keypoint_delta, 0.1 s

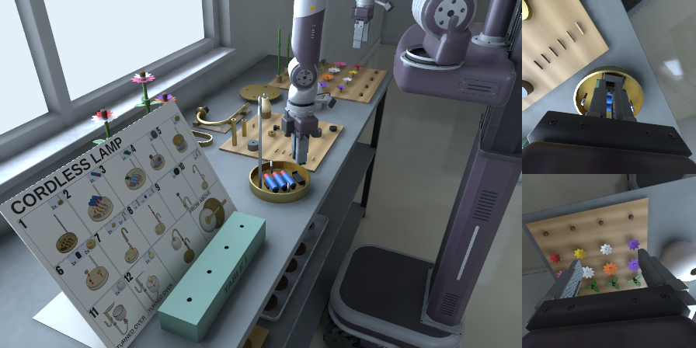R 370 432 1561, 0 100 0, -42 0 -91, 94. L 99 549 925, 1 100 1, 35 0 -94, 14. Base. Camera 1421, 0 55 84, 100 0 0

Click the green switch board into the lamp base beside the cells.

R499500500501501500501501500 L501514491498499505503499493 B500500500
